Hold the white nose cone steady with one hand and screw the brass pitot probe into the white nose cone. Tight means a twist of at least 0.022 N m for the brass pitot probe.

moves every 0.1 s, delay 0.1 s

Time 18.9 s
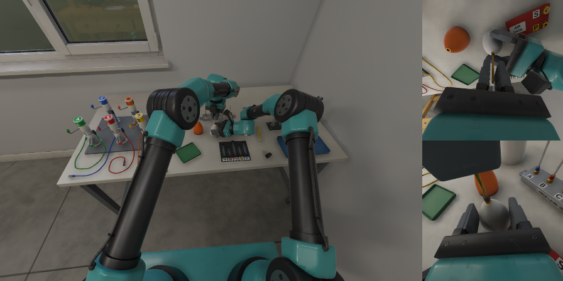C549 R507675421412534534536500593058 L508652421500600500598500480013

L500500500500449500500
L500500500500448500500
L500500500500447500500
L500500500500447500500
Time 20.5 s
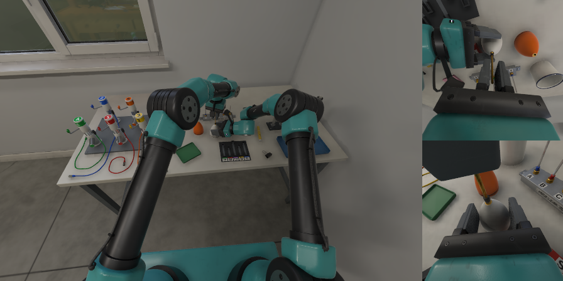C549 R507675421412534534536500593058 L508652421500600500401500515013

L500499500500449500500
L500500500500449500500
L500500500500447500500
L500500500500448500500
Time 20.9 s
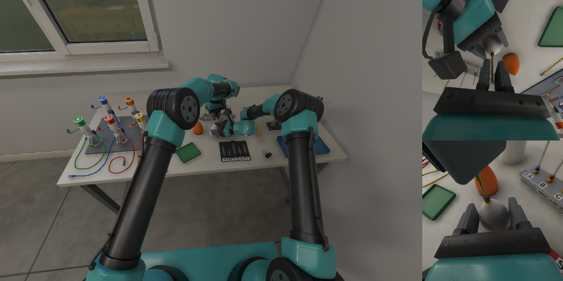C549 R507675421412534534536500593058 L508652421500600500420500440013

L500500500500448500500
L500500500500447500500
L500500500500448500500
L500500500500448500500
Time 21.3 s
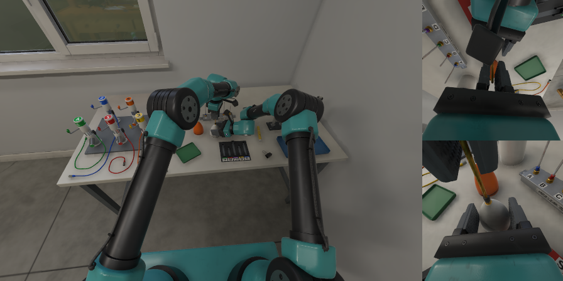C549 R507675421412534534536500593058 L508652421500600500486500401013

L500500500500448500500
L500500500500449500500
L500500500500447500487
L500500500500464500500
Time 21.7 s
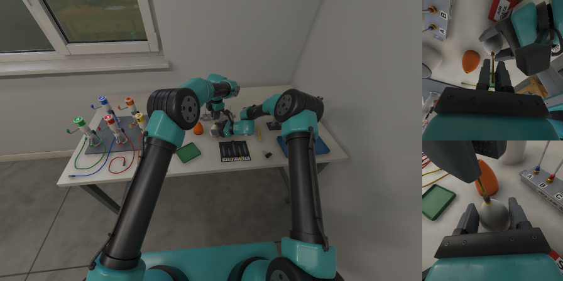C549 R507675421412534534536500593058 L508652421500600500562500421009

L500500500500490500500
L500500501500516500500
L500500501500538500500
L500500500501549500500
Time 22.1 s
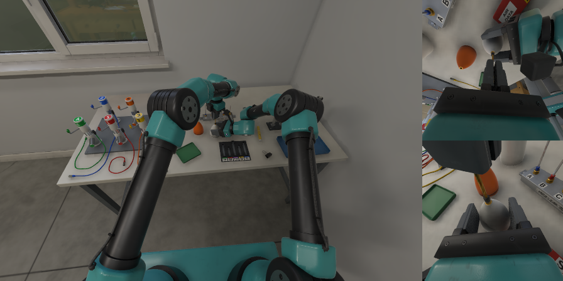C549 R507675421412534534536500593058 L508652421500600499547499412003

L500500500501552500500
L500500500500552500500
L500500500500552500500
L500500500500552500500
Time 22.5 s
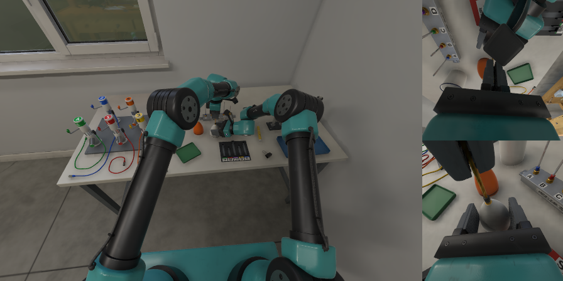C549 R507675421412534534536500593058 L508652421500600500470500405003

L500500500500552500500
L500500500500552500500
L500500500500552500500
L500500500500551500500
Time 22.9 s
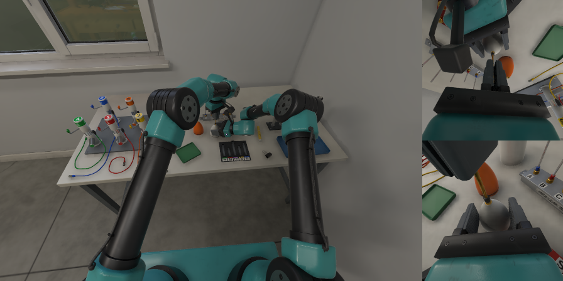C549 R507675421412534534536500593058 L508652421500600501411501454003

L500500500500553501500
L500500500500552501500
L499500500499552501500
L499500500499552500500
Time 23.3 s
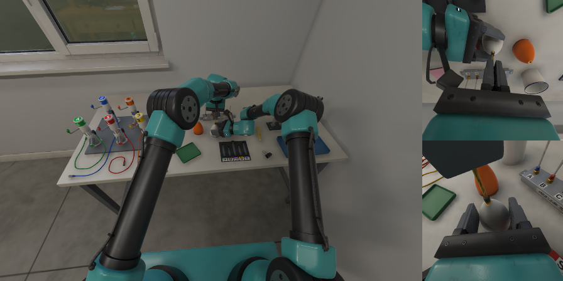C549 R507675421412534534536500593058 L508652421500600500402500522003

L499500499500552500500
L499500499500552501500
L500500500500552501500
L500500500500552501500
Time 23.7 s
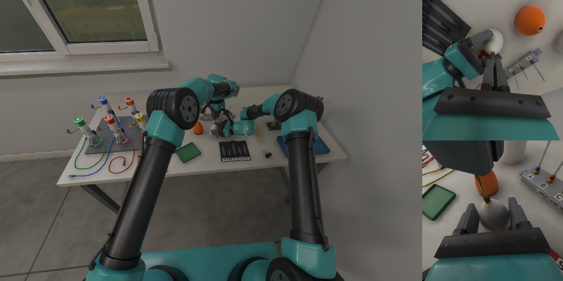C549 R507675421412534534536500593058 L508652421501600500457500590003

L499500500500552501500
L499500500500553501500
L499500500500553500500
L500500500500553500500
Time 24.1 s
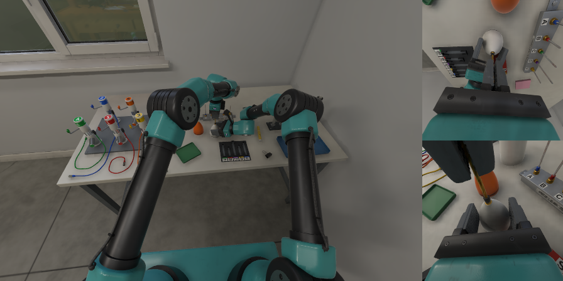C549 R507675421412534534536500593058 L508652421501600500535500594003

L500500500500552501500
L500500500500552501500
L499500500500552500500
L499500500500552500500
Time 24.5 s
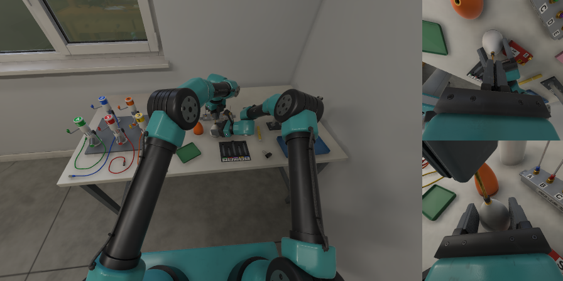C549 R507675421412534534536500593058 L508652421500600500591500541003

L499500500500552500500
L500500500500552500500
L500500500500545501500
L500500500500525501500
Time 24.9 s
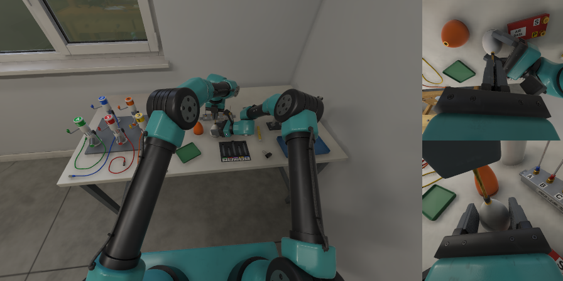C549 R507674421412534534536500593058 L508652421500600500594500467003

L500500500500508500500
hold
hold
L500500500500496501510
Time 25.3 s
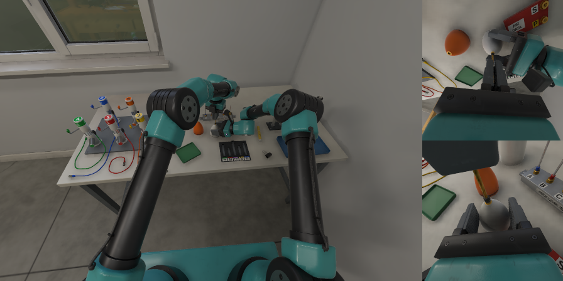C549 R507675421412534534536500593058 L508652421501600500592500460003

L500500500500489501500
L500500500500473500500
L500500500500456500500
L500500500500449500500
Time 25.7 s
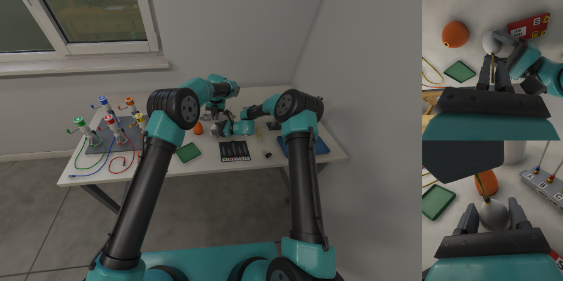C549 R507675421412534534536500593058 L508652421500600500600500500013

L500500500500449500500
L500500500500448500500
L500500500500447500500
L500500500500448500500
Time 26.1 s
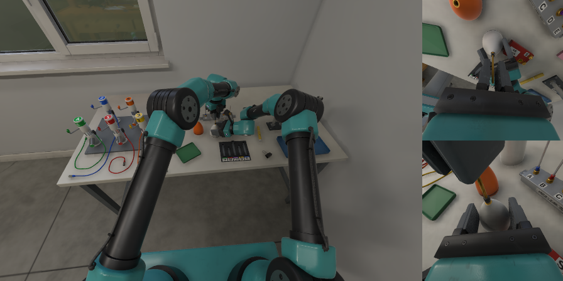C549 R507675421412534534536500593058 L508652421500600500570500571013

L500500500500448500500
L500500500500448500500
L500500500500447500500
L500500500500448500500
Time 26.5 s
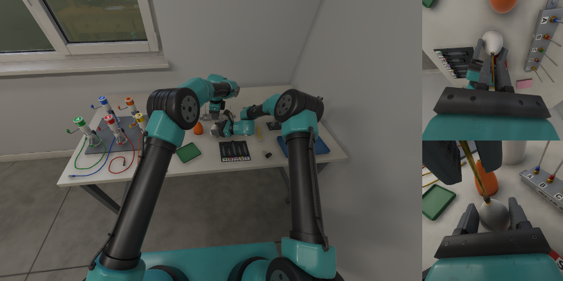C549 R507675421412534534536500593058 L508652421500600500508500600013

L500500500500448500500
L500500500500449500500
L500500500500447500500
L500500500500447500500
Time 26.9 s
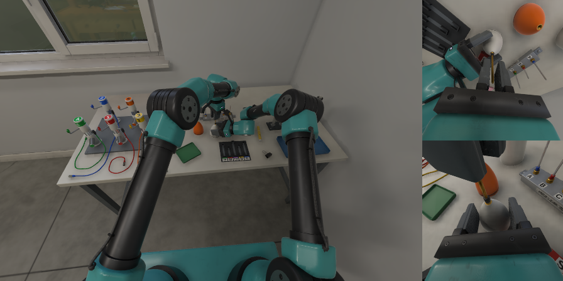C549 R507675421412534534536500593058 L508652421500600500435500576013

L500500500500448500500
L500500500500448500500
L500500500500448500500
L500500500500448500500
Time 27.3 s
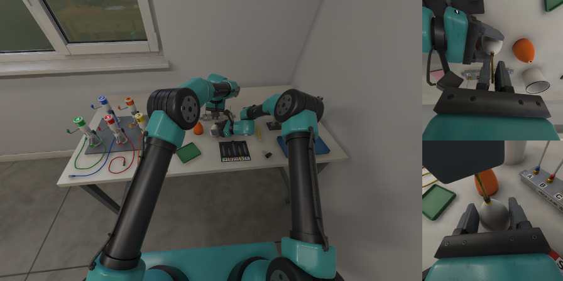C549 R507675421412534534536500593058 L508652421500600500400500495013

L500500500500449500500
L500500500500449500500
L500499500500448500500
L500499500500447500500
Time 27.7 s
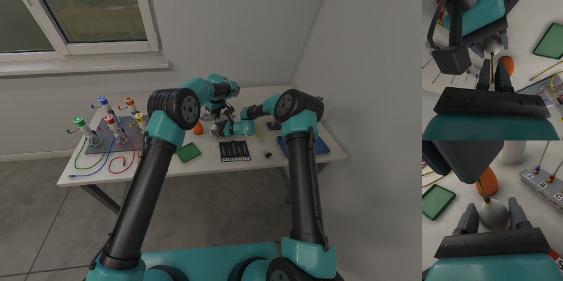C549 R507675421412534534536500593058 L508652421500600500432499426013

L500500500501447500500
L500500500501448500500
L500500500500448500500
L500500500500448500500
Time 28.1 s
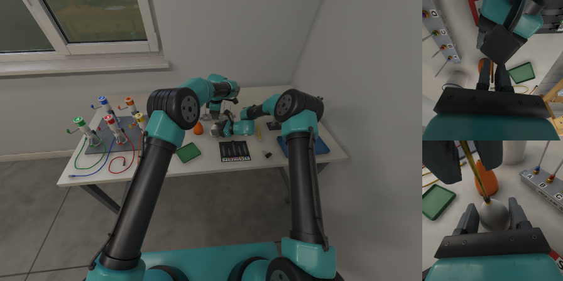C549 R507675421412534534536500593058 L508652421500600500497500400013

L500500500500448500500
L500500500500447500487
L500500501500464500500
L500500501500489500500
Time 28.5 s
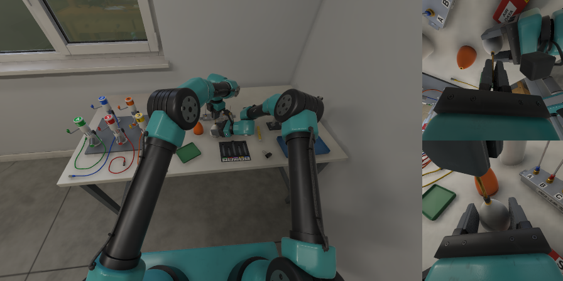C549 R507675421412534534536500593058 L508652421500600500569500428004

L500500500501516500500
L500500500501538500500
L500500500500550500500
L500500500500552500500
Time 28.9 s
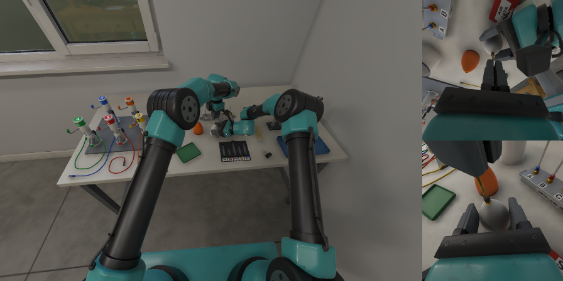C549 R507675421412534534536500593058 L508652421500600500529500404003

L500500500500552500500
L500500500500551500500
L500500500500552500500
L500500500500552500500
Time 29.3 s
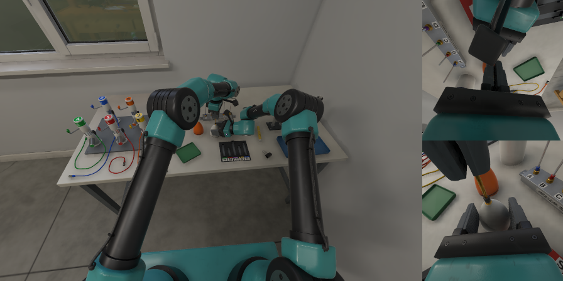C549 R507675421412534534536500593058 L508652421500600500452500412003

L500500500499553500500
L499500500499553500500
L499500500500553500500
L500500500500552500500
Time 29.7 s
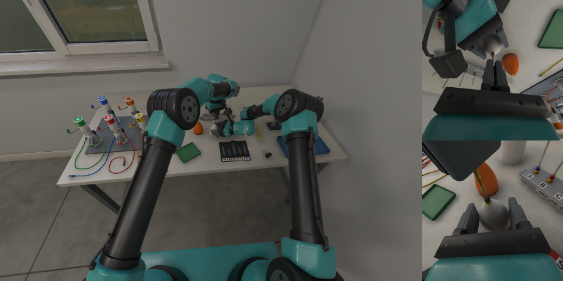C549 R507675421412534534536500593058 L508652421500600500407500464003

L500500500500552501500
L500500500500552501500
L499500500500553500500
L499500500500553501500
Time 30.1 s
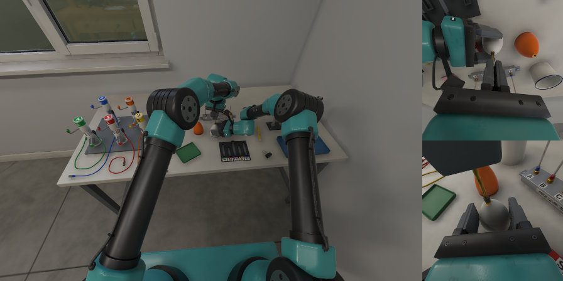C549 R507675421412534534536500593058 L508652421501600500414501550003

L499500500500552501500
L500500500500552501500
L500500500500552501500
L499500500500552501500
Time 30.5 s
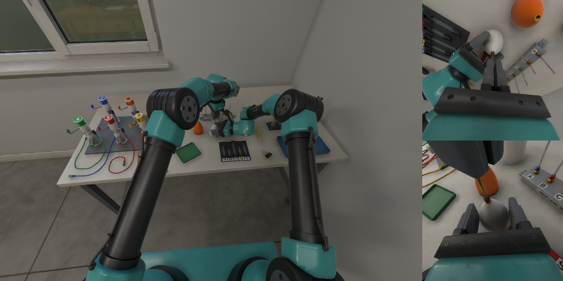C549 R507675421412534534536500593058 L508652421501600500475500597003

L499500500500552501500
L499500500500551501500
L500500500500552500500
L500500500500552500500
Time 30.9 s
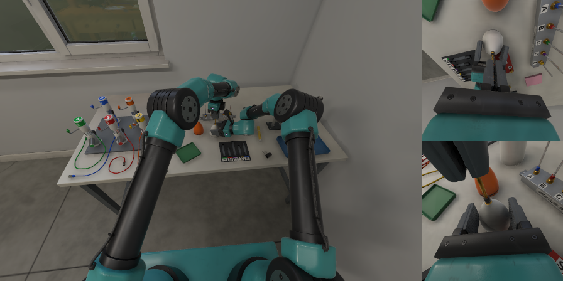C549 R507675421412534534536500593058 L508652421501600500552500585003

L500500500501553500500
L500501500501552500500
L499500500500552501500
L499500500500553501500
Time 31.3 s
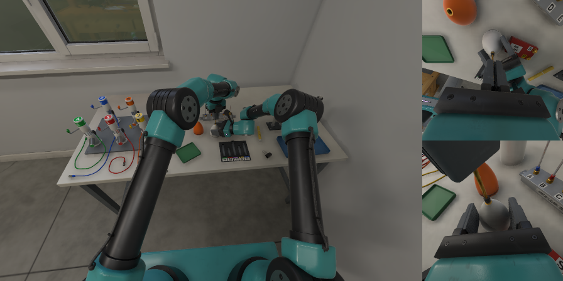C549 R507675421412534534536500593058 L508652421500600500597500522003

L500501500500552500500
L500501500500545500500
L500500500500525501500
hold
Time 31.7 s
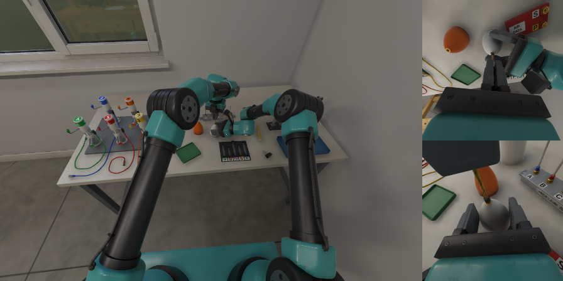C549 R507675421412534534536500593058 L508652421500600500593500463003

L499500500500501500500
hold
hold
L500501500500496501510
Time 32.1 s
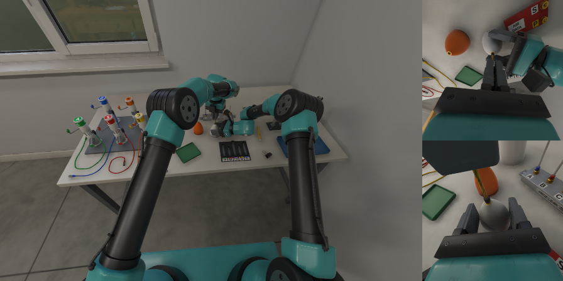C549 R507675421412534534536500593058 L508652421501600500592499461003

L500500500500489501500
L500500500500473500500
L500500500500457500500
L500500500500448500500
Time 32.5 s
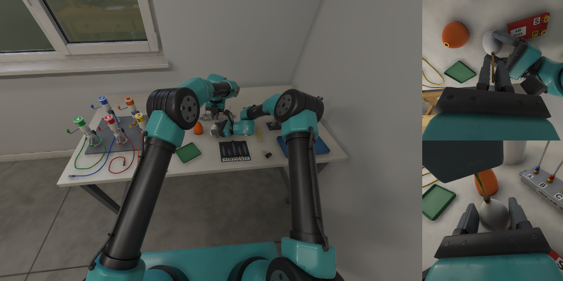C549 R507675421412534534536500593058 L508652421500600500600500499013

L500500500500448500500
L500500500500448500500
L500500500500447500500
L500500500500448500500
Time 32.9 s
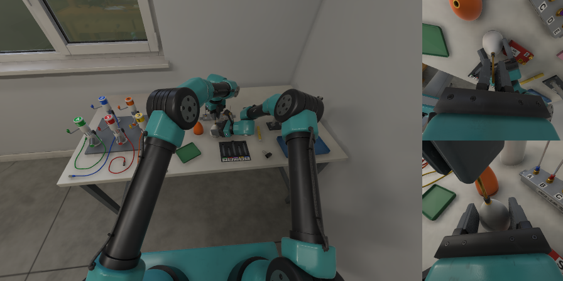C549 R507675421412534534536500593058 L508652421500600500570500572013

L500500500500449500500
L500500500500448500500
L500500500500448500500
L500500500500448500500
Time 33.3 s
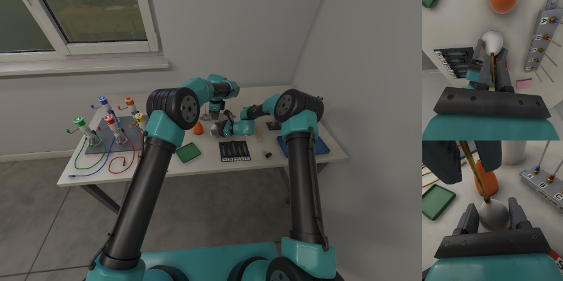C549 R507675421412534534536500593058 L508652421500600500498500600013

L500500500500448500500
L500500500500449500500
L500500500500448500500
L500499500500447500500
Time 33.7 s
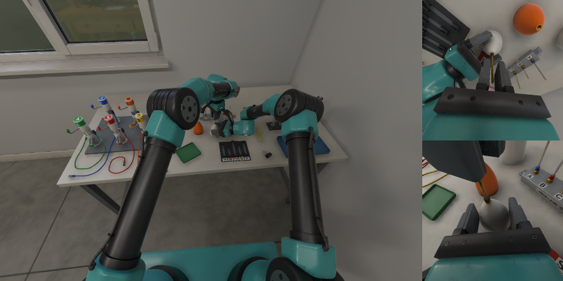C549 R507675421412534534536500593058 L508652421500600500427499569013

L500499500500448499500
L500500500500448499500
L500500500500448500500
L500500500500448500500
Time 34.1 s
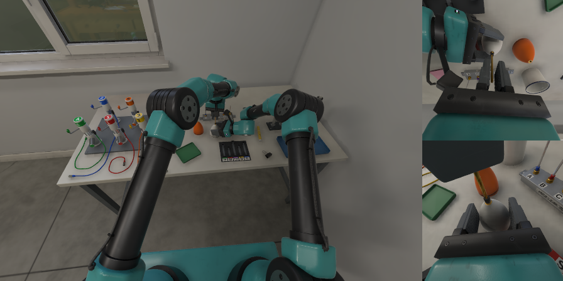C549 R507675421412534534536500593058 L508652421500600500400500496013

L500500500500448500500
L500500500500448500500
L500500500500448500500
L500500500500448500500
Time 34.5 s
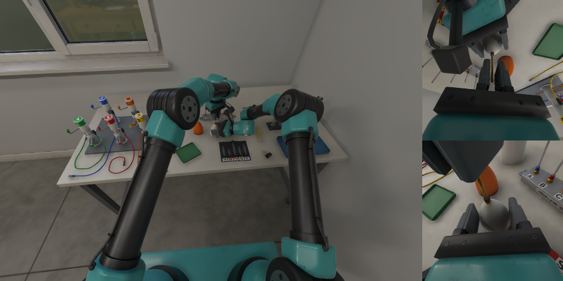C549 R507675421412534534536500593058 L508652421500600500433500425013

L500500500500448500500
L500500500500448500500
L500500500500448500500
L500500500500448500500
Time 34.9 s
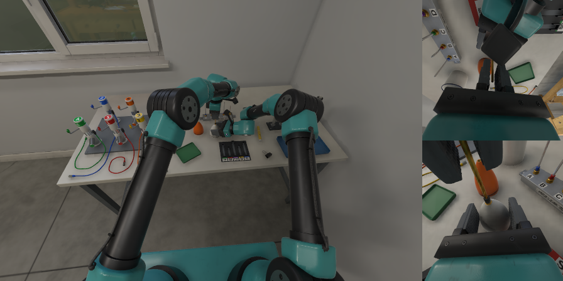C549 R507675421412534534536500593058 L508652421500600500507500400013

L500500500500448500500
L500500500500449500487
L500500500500465500500
L500500501501489500500
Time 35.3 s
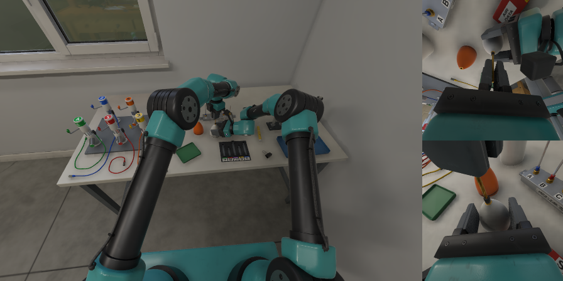C549 R507675421412534534536500593058 L508652421500600500569500428004

L500500501501516500500
L500500500500538500500
L500500500500549500500
L500500500500552500500
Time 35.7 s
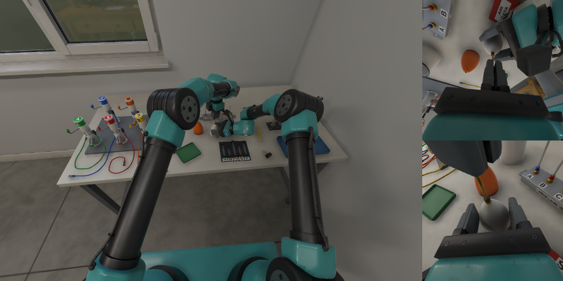C549 R507675421412534534536500593058 L508652421500600500529500404003

L500500500500552500500
L500500500500553500500
L500500500500553500500
L500500500500552500500
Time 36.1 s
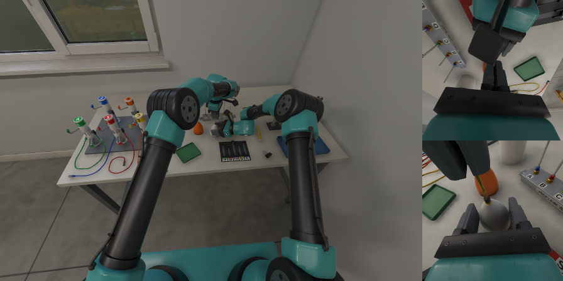C549 R507675421412534534536500593058 L508652421500600500461500408003

L500500500500552500500
L500500500500552500500
L500500500500553500500
L500500500500553501500
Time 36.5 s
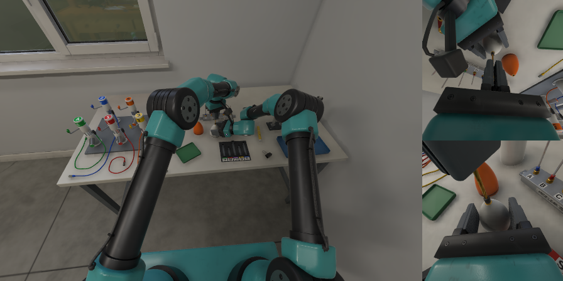C549 R507675421412534534536500593058 L508652421501600500404501474003

L499500500500552501500
L499500500500553500500
L499500500500552500500
L500500500500552501500
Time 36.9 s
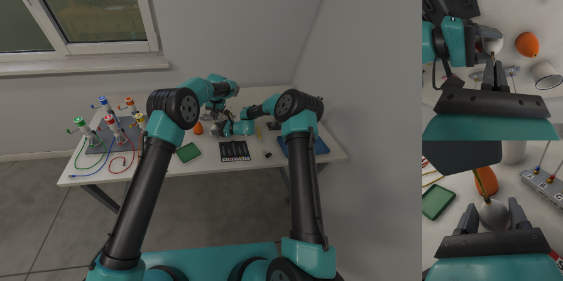C549 R507675421412535534536500593058 L508652421501600500414501550003

L500500500500552501500
L499500500500552501500
L499500500500552501500
L499500500500552501500
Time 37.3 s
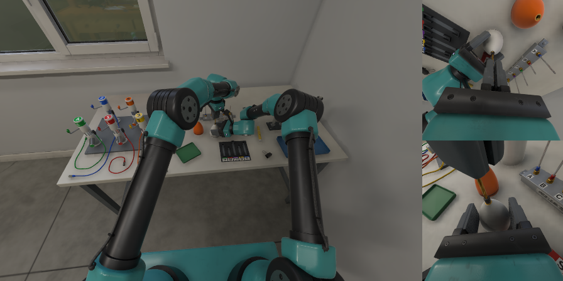C549 R507675421412534534536500593058 L508652421501600500476500597003

L499500500500552501500
L499500500500552500500
L500500500500552500500
L500500500501552500500
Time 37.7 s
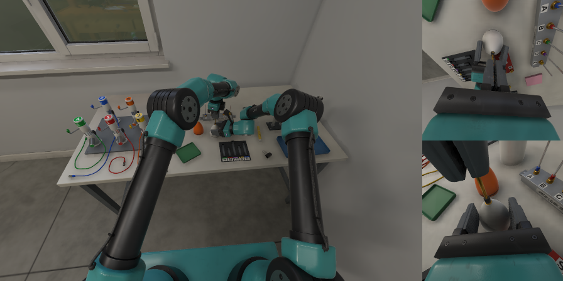C549 R507674421412534534536500593058 L508652421500600500552500586003

L500501500501553500500
L499500500500552501500
L500500500500552501500
L500501500500553500500
